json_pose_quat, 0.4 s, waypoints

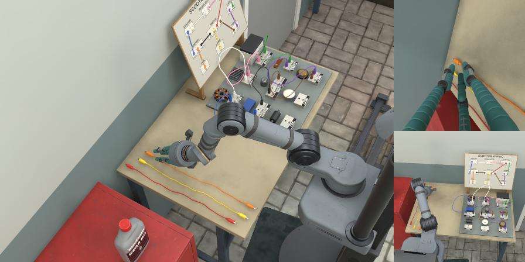R 757 165 32, 77 -1 -64, -33 -86 -38, 24. Base. Camera 2 911 1653, 34 -46 -82, -85 -52 -6
{"arm": {"position": [0.757, 0.165, 0.032], "rotation": [0.107, -0.873, 0.239, -0.411], "gripper": 0.024}, "base": [0.000, 0.000, 0.000]}

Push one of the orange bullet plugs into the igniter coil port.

{"arm": {"position": [0.781, 0.166, 0.023], "rotation": [0.109, -0.873, 0.241, -0.410]}}
